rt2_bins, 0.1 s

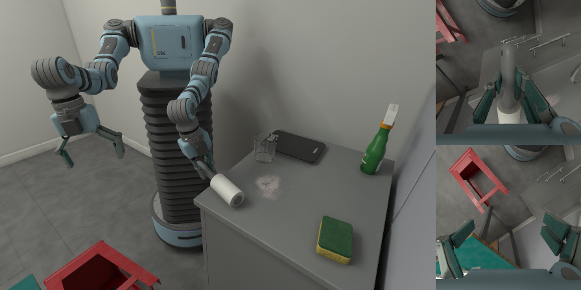R 554 -191 131, 2 12 -99, -14 98 12, 120. L 498 104 26, -9 26 -96, -45 85 27, 22. Camera 1068 83 458, -86 9 -50, 11 99 -1

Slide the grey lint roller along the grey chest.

0 128 128 128 128 128 128 0 128 128 128 128 128 128 255
